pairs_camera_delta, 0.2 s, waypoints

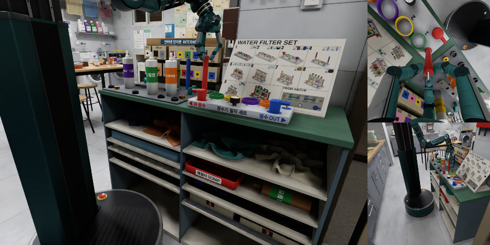R 90 -267 816, -3 94 35, -96 -12 24, 24, tips 0 -21 151, 18 10 152, -16 9 152. Base. Camera 983, 2 -94 -35

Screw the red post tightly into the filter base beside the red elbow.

position x=+1 y=+0 z=+0 rotation rx=+0.7 ry=-17.1 rz=-7.0 grip=-6 thumb thumb_x=+0 thumb_y=+3 thumb_z=-1 index index_x=-5 index_y=-3 index_z=-2 middle middle_x=+4 middle_y=-2 middle_z=-2 | base forward=+0 left=+0 turn_left=+0.0
